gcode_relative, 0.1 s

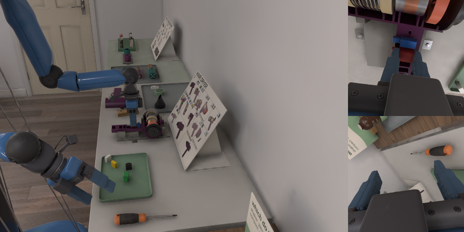R 486 -328 214, 68 13 -72, -73 21 -65, 94. L 476 281 76, 0 0 -100, 17 -99 0, 25. Base. Camera 711 -944 802, -3 87 -49, 100 4 1

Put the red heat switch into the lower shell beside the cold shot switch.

T2 G91 G1 X0.0 Y-0.1 Z-2.3 A0.0 B0.0 C0.0 S0.0
